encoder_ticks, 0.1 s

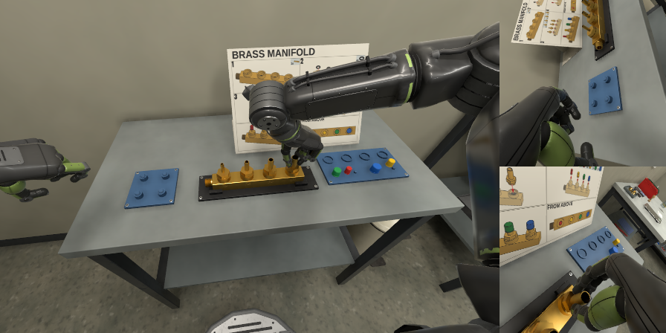R joints 113 27 -114 108 85 -102 145, 458 -168 962, 0 1 -100, 36 -93 -1, 11, tips 14 33 124, 24 58 125, 6 59 125, -10 43 56, -22 42 51. L joints 51 95 -36 128 99 -57 -31, 389 327 1021, 32 19 -93, -50 86 1, 22, tips 17 -21 106, 17 -73 107, 6 -43 74, -10 -40 66, -21 -39 60. Torso joints 378. Base. Head -7 47. Camera 100 -7 1346, 67 -8 -74, -12 -99 0
3336,2350,752,3277,3015,892,3696,11,14,33,124,24,58,125,6,59,125,-10,43,56,-22,42,51,2623,3129,1634,3504,3180,1396,1691,22,17,-21,106,17,-73,107,6,-43,74,-10,-40,66,-21,-39,60,378,0,0,2048,1968,2586

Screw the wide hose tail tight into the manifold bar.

3364,2288,694,3177,3158,883,3840,0,17,49,119,23,52,123,6,53,123,-10,43,56,-21,41,51,2624,3128,1635,3505,3180,1394,1693,22,17,-21,106,17,-73,107,6,-43,74,-10,-40,66,-21,-39,60,378,0,0,2048,1968,2586
